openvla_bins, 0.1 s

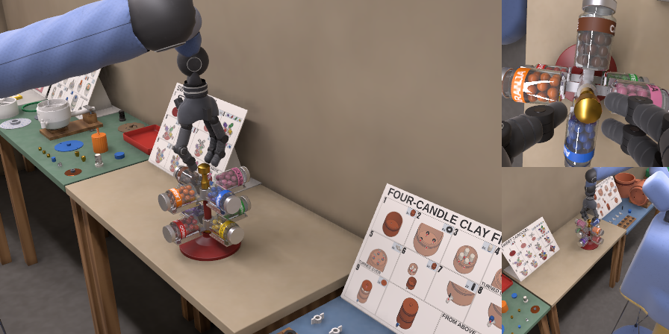R -126 -17 1624, 5 91 42, 76 -31 57, 37, tips 0 -30 177, 15 29 178, -15 28 178. Base. Camera 899, -5 -91 -41

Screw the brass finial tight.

121 121 119 128 128 128 89 128 122 128 128 135 128 128 134 128 128 128 128
